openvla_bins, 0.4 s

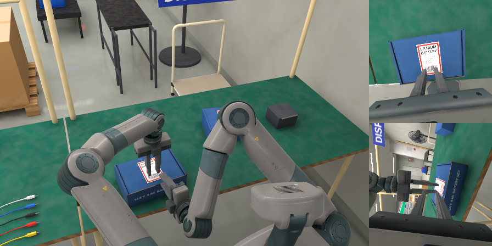R -74 207 1172, -44 -38 82, 7 89 45, 30. L -123 187 1271, -4 77 64, 90 -25 36, 25. Base. Camera 1077, 4 -77 -64

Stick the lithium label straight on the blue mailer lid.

128 128 127 128 128 128 59 84 117 88 128 128 128 83 128 128 128
